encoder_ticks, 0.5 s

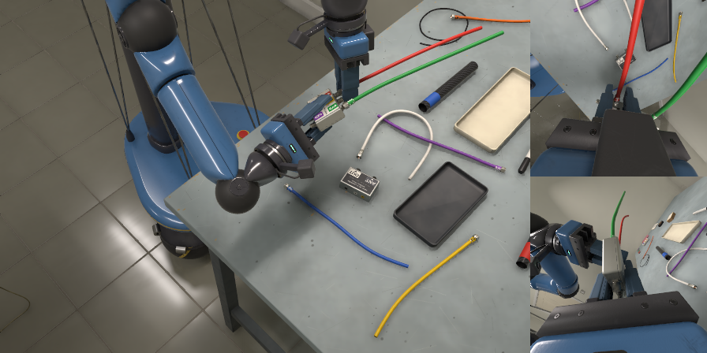R joints 20 29 40 94 -104 119, 572 -161 222, 14 98 15, 66 2 -75, 24. L joints -34 33 80 -3 -98 85, 576 -103 224, 23 -10 -97, 75 -61 24, 22. Torso joints 775. Base. Camera 876 -720 932, -35 44 -83, 79 61 -1
2270,2372,2508,3117,867,3407,24,1664,2418,2959,2019,931,3010,22,775,0,0,2048

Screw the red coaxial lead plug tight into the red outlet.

2270,2370,2512,3119,866,3409,1,1693,2624,2582,2097,826,3134,22,775,0,0,2048
